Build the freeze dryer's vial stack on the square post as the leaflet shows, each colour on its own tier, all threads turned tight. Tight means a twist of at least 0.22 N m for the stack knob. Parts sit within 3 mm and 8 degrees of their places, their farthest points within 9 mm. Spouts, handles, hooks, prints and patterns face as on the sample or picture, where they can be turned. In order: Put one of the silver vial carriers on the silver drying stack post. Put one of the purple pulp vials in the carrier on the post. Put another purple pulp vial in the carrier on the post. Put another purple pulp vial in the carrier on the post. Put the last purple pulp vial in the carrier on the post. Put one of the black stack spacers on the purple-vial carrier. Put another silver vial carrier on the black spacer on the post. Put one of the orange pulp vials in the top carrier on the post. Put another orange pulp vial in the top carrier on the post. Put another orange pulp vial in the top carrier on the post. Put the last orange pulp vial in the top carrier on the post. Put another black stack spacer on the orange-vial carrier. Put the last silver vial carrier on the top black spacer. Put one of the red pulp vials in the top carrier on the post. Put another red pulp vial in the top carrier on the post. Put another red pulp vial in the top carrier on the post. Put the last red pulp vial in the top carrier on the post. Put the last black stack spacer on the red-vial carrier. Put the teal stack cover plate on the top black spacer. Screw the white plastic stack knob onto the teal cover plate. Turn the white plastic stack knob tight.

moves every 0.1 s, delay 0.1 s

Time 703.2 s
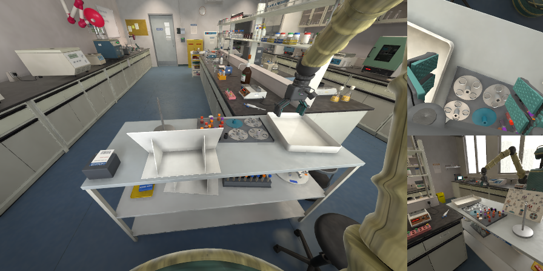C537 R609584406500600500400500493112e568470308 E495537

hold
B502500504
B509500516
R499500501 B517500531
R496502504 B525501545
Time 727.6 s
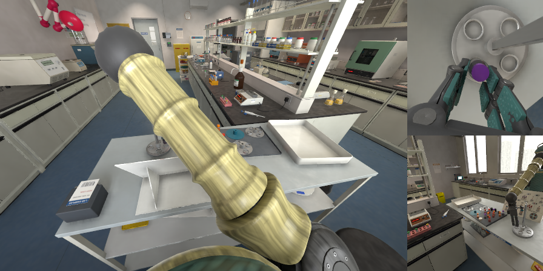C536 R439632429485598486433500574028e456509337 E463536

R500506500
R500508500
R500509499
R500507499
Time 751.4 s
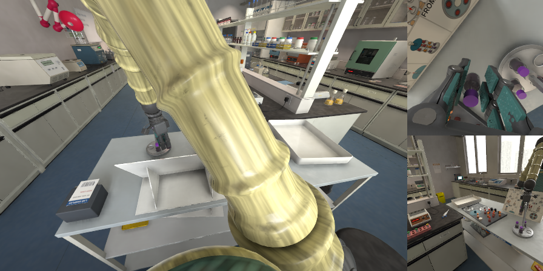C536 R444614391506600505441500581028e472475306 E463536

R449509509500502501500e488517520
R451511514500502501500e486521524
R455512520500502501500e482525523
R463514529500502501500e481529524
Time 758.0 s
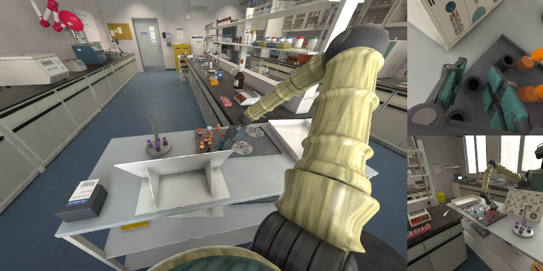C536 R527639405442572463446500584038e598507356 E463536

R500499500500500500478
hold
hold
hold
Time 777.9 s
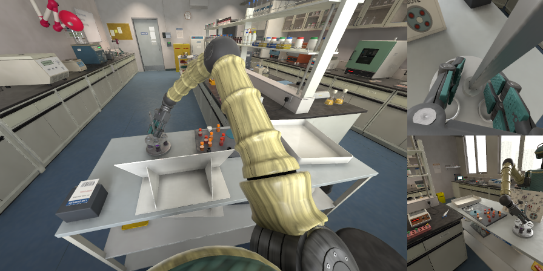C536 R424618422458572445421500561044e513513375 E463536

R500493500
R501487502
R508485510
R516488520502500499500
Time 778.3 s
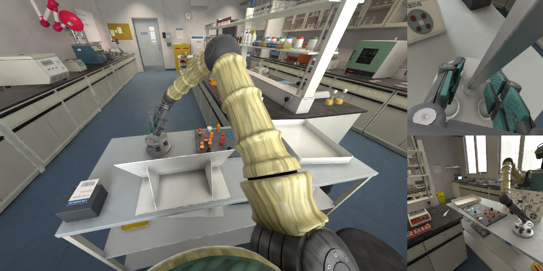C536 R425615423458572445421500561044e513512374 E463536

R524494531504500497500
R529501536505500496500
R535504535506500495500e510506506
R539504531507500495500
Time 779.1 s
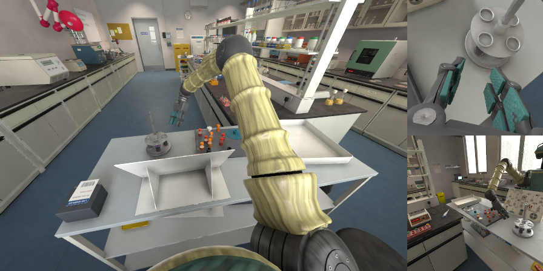C536 R456615446468585458421500561042e523512376 E463536

R551499503507500495500
R551499503507500494500
R551499502507500494500
R550498501507499494500
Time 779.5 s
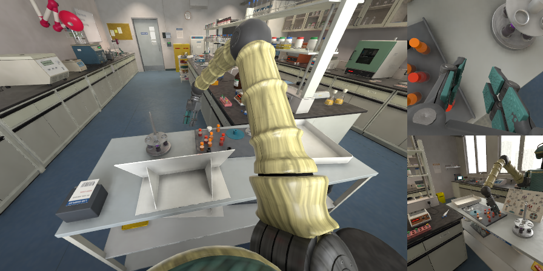C536 R478616448474591468421499561041e533504371 E463536

R551498501507499494500
R551500501507500494500
R550505501507500494500
R547512502506500495500e517494494
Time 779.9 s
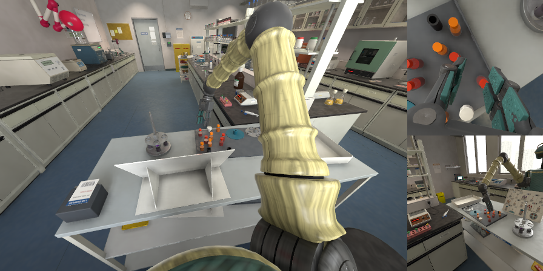C536 R501616448482596477421499561041e541496366 E463536

R537522501505500495500e513501500
R526529500504500496500e506506505
R513525501e500508506
R505518500
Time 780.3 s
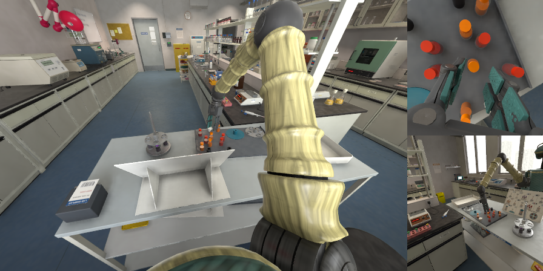C536 R516626449487598484421500561041e547496365 E463536

R500508499
hold
hold
hold
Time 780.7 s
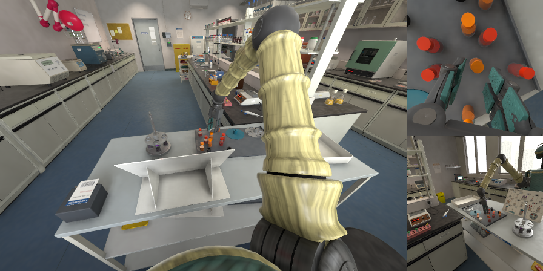C536 R516629449487598484421500561041e547498366 E463536

hold
hold
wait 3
R499507500
R499515500
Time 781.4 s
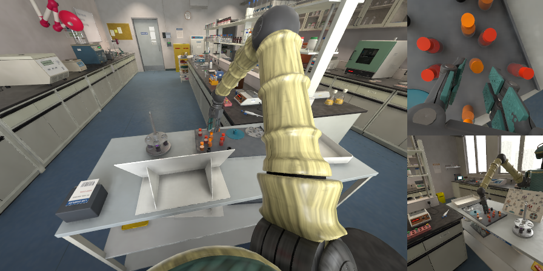C536 R516629449487598484421500561041e547498366 E463536

R499522500
R500524500
R500518499
R500509499
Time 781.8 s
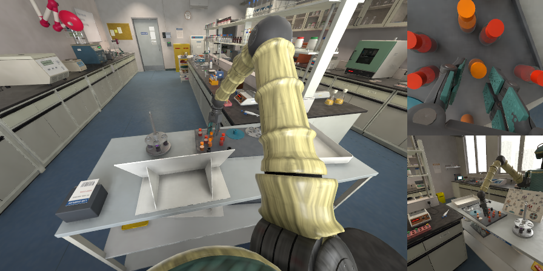C536 R516638449488598484421500561041e546502370 E463536

R499502499
hold
R500499499500500500471
hold
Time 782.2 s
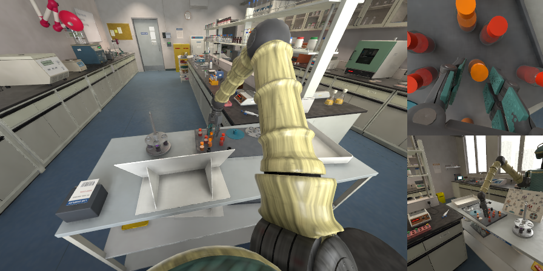C536 R516640449487598484421500561041e546504371 E463536

hold
hold
hold
R499493500
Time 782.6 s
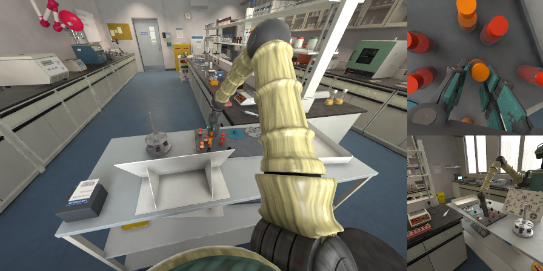C536 R516640449487598484421500561028e546504371 E463536

R498484499
R494471498
R487462496
R475460493e490479484
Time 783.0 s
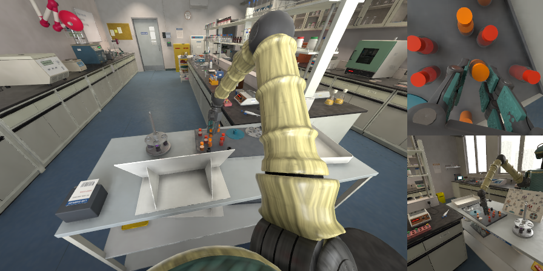C536 R514631448487598484421500561028e545500368 E463536

R465465490e485481485
R459473489e479485487
R454479488e475488489
R452485487e473491491
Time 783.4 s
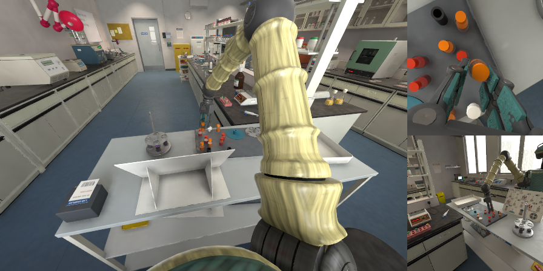C536 R499618445488598484421500561028e539492362 E463536

R451489486e473494492
R450492486e472497493
R450494487e472498494
R450496487e471499495
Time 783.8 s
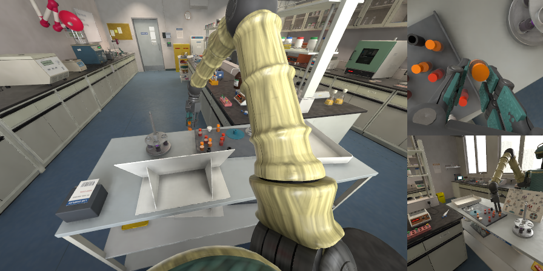C536 R477613439488598484421500561028e526489358 E463536

R450497487e471501494
R450497487e471502494
R451498487e471503495
R453501487e472505495
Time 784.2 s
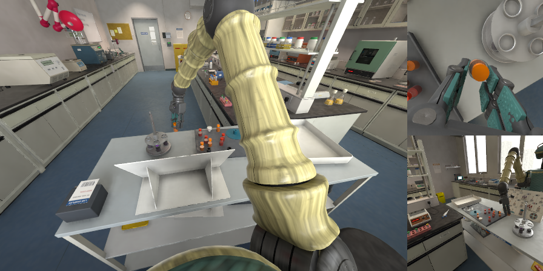C536 R455612434488598484421500561028e513489356 E463536

R458504489e474507497
R470506492e482507499
R484507496e490505501
R494505498e497503502
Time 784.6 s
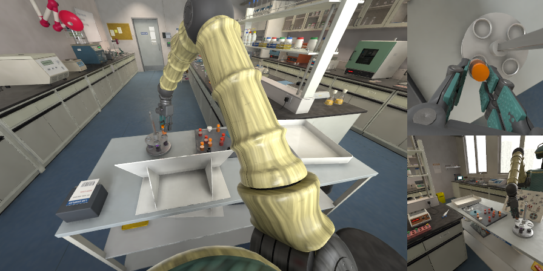C536 R440614430488598484421500561028e502492354 E463536

hold
hold
R500502500
R500506500
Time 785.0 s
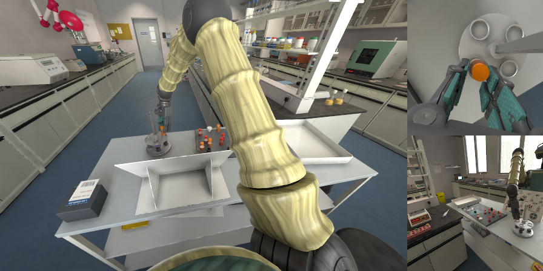C536 R439615430487598484421500561028e501493355 E463536

R500509500
R500509500
R500506499
R500503499500500500513
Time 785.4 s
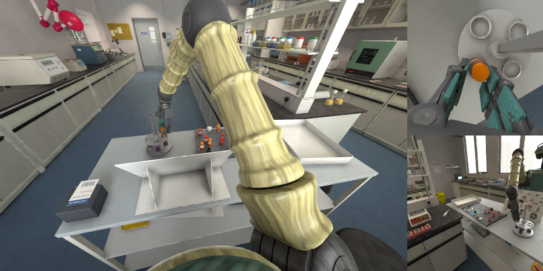C536 R439619430487598484421500561028e500494356 E463536

hold
R500501500
hold
R500499500
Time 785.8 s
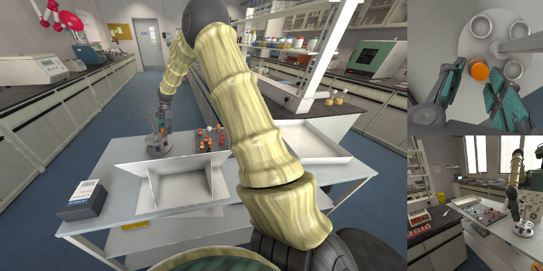C536 R439620430487598484421500561041e500495356 E463536

R500492499
R500484499501499500500
R503470499502496500500
R508459499502492499500
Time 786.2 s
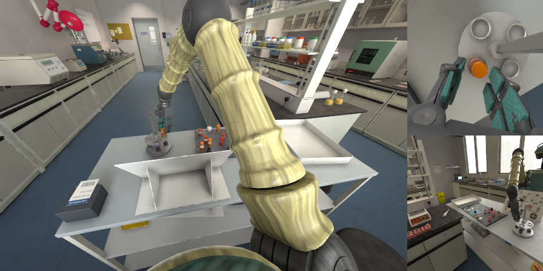C536 R439615430488598485420499560042e500493355 E463536

R519459497503489498500
R529467497504487497500
R540481496504485497500
R548495496504484497500
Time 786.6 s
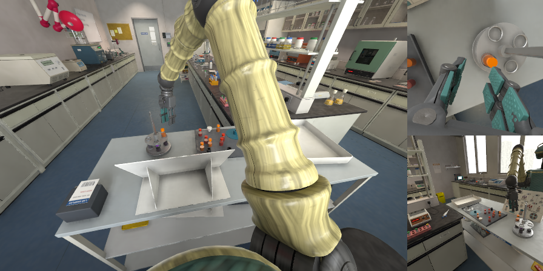C536 R448599429493599488411499545042e507484348 E463536

R551508496504484498500e534489497
R550516496504484498500e534492499
R548522495505484498500e531495500
R546524495505484498500
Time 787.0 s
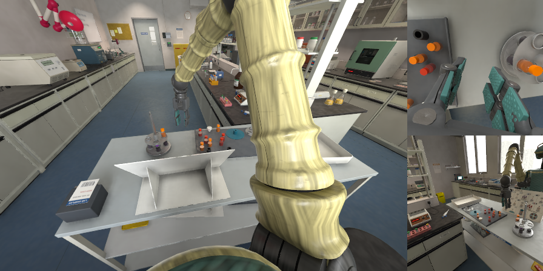C536 R470603427498600494403499522042e521478346 E463536

R546524495505484499500
R546525496506484499500
R545526496505484499500
R544526496505485500500
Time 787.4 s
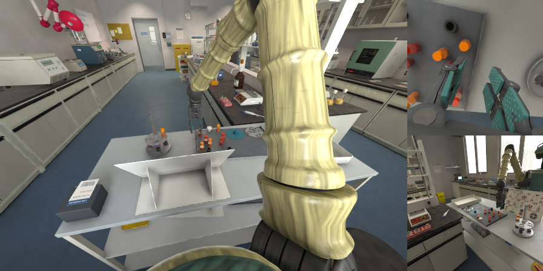C536 R491615425500600501400500498042e534477346 E463536

R542525496505487500500
R538524496504489500500
R527518497502494500500
R516513497
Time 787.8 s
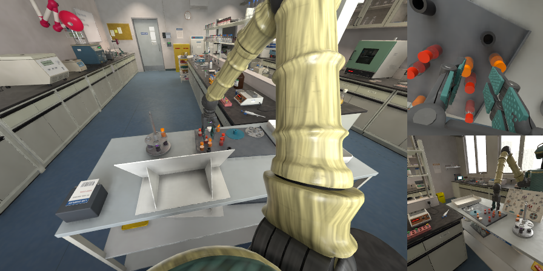C536 R508626423498600507402500479042e547479348 E463536

R506506499500499499500
hold
hold
R500507499e500503505
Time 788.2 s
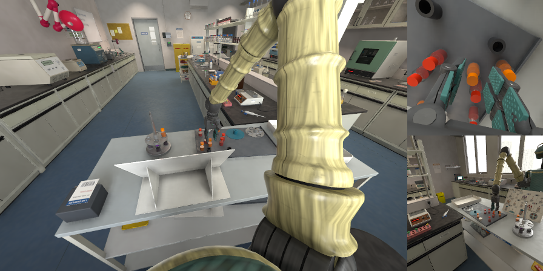C536 R511628423499600507402500478042e549480349 E463536

R500515499e498507509
R499522500e494510512
R499524500
R499518500
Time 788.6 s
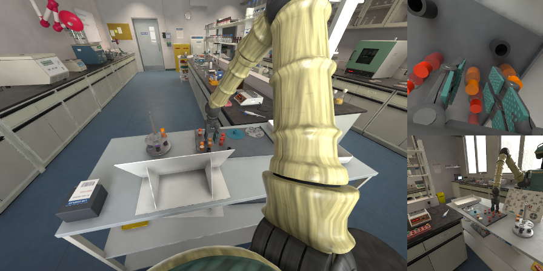C536 R511636423499600507402500478042e548483352 E463536

R500509499
R500502499
hold
R499500500500500500471
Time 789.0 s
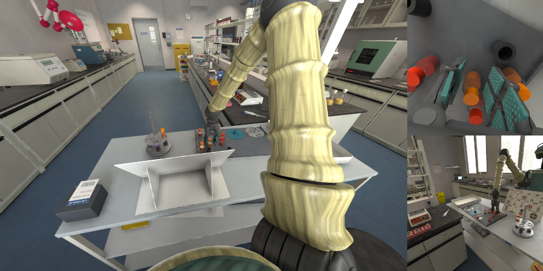C536 R511639423499600507402500478042e546486355 E463536

hold
hold
hold
R500498499
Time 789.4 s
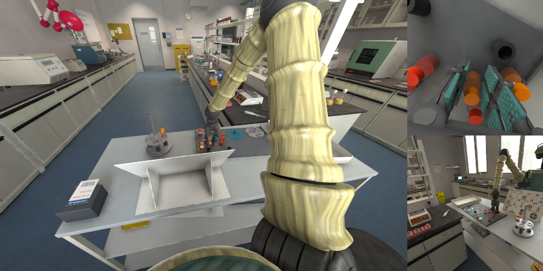C536 R511640423499600507402500478028e546486356 E463536

R500492499
R499484499
R493471498501499500500
R485462496500497500500
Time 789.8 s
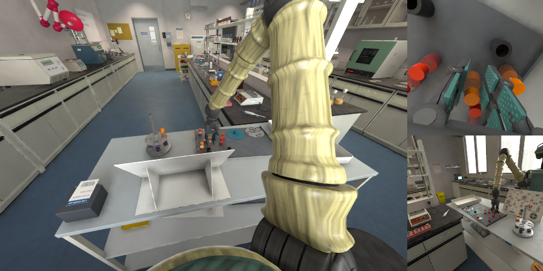C536 R510635422499600507402500478028e547484353 E463536

R473460494500496500500
R464465493500494500500e493487485
R457474492500494500500e487492490
R453481491500494500500e482495494
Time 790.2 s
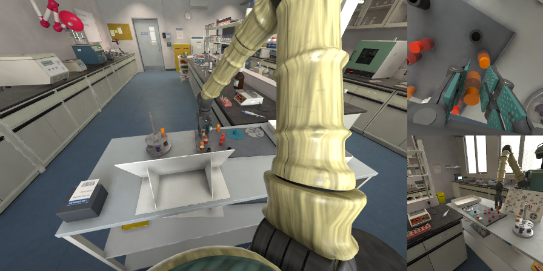C536 R498619420498600508404501471028e546477345 E463536

R450485490500494500500
R449489490500493500500
R448493489499493500500
R449495490500494501500
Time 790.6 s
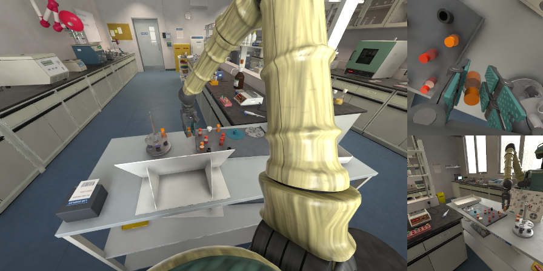C536 R476613416498600508408501462028e535475343 E463536

R449496490500494501500
R449496490500494501500
R448498489500494501500e474507503
R448499490500494501500e473509504
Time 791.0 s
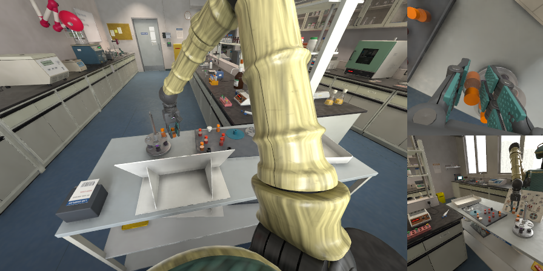C536 R453611412497600507411501453028e522476343 E463536

R452501491500494500500e471509503
R456504491500495500500
R468507493
R482507496
